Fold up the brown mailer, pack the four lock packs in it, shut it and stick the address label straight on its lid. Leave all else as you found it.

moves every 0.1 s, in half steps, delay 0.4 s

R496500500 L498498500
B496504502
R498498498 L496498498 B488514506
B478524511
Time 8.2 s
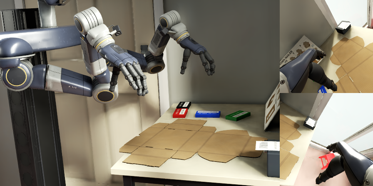C512 R489555520500600500583500445096t515488623i521606624m504606625r487607622l472604602e466563578 L554562616500600500417500556096t515512623i521394624m504394625r487393622l472396602e514558689

B473529513
B476526512
R498500500 B486516507
hold
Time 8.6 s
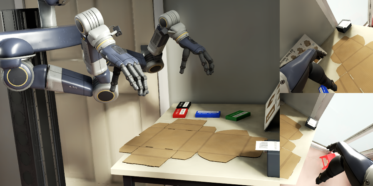C512 R490556525500600501584501446096t515488623i521606624m504606625r487607622l472604602e466563582 L553562621500600501416499555096t515512623i521394624m504394625r487393622l472396602e513558694

hold
hold
hold
hold
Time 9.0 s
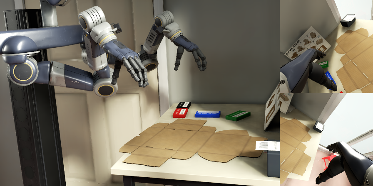C512 R490554544500600499586500448096t515488623i521606624m504606625r487607622l472604602e465563598 L550562642500600499415500552096t515512623i521394624m504394625r487393622l472396602e508558711

hold
hold
hold
hold
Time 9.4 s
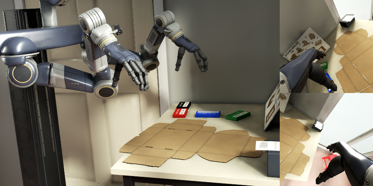C512 R490555540500600500585500448096t515488623i521606624m504606625r487607622l472604602e465563597 L551562638500600500415499552096t515512623i521394624m504394625r487393622l472396602e509558710

hold
R496494502 L496494502
R496486500e500488500 L496484500e500488500
R498472498e500472500 L498472498e500472498
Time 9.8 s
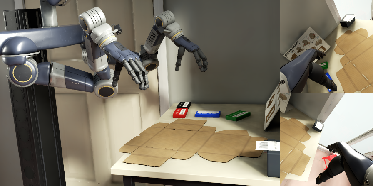C512 R490555541500600500585500448096t515488623i521606624m504606625r487607622l472604602e465563597 L551562638500600500415500552096t515512623i521394624m504394625r487393622l472396602e509558711

R498460498e500460500 L498460498e502462498
R496450500e502454498 L496450500e504456498
R496450500e502454496 L496448500e504454498
R496454498e502456498 L498452498e502456498
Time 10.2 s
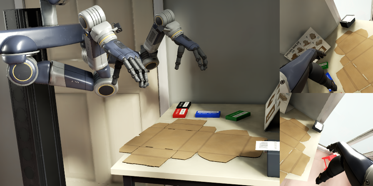C512 R490553541500600500585500448096t515488623i521606624m504606625r487607622l472604602e465562597 L551560639500600500415500552096t515512623i521394624m504394625r487393622l472396602e509557711

R498458498e500460500 L498458498e502460498
R498462500e500462500 L498460500e500462500
R496466500e498466500 L496464500e500464500
R496462500e498464500 L496462500e500464500
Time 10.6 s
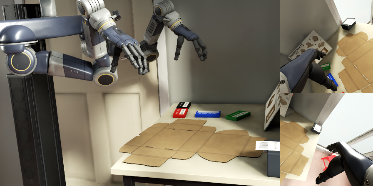C512 R490542541500600500585500448096t515488623i521606624m504606625r487607622l472604602e465552597 L551549639500600500415500552096t515512623i521394624m504394625r487393622l472396602e509548710

R496458500e500458500 L496456498e500460498
R496456498e500458500 L498456498e502458498
R498460498e500460500 L498460498e500460500
R498470498e496468502 L496468500e498468502
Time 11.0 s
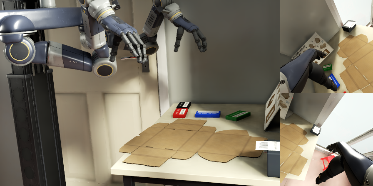C512 R490534541500600500585500448096t515488623i521606624m504606625r487607622l472604602e465543597 L551541639500600500415499552096t515512623i521394624m504394625r487393622l472396602e509539710

R496484500e496482504 L496482500e496480502
R496494500
hold
hold
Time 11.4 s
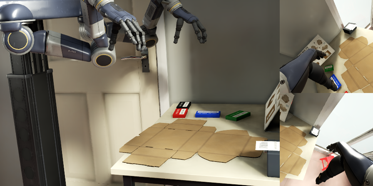C512 R490525541500600500585500448096t515488623i521606624m504606625r487607622l472604602e465534597 L551532638500600500415500552096t515512623i521394624m504394625r487393622l472396602e509529710

hold
hold
hold
R502494498496498498500
